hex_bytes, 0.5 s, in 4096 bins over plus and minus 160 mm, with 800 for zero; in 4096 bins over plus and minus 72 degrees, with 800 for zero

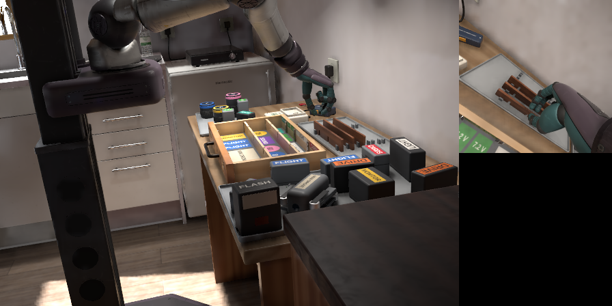R 225 337 1341, 0 100 0, 98 0 21, 8, tips 16 36 123, 23 58 124, 6 60 124, -10 40 65, -21 39 59. Base. Camera 1195, -3 31 95, 100 10 0

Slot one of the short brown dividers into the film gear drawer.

7D2AD08BE8047FE82FDBD80080080080080080080080080080080D8087F3800800800800800
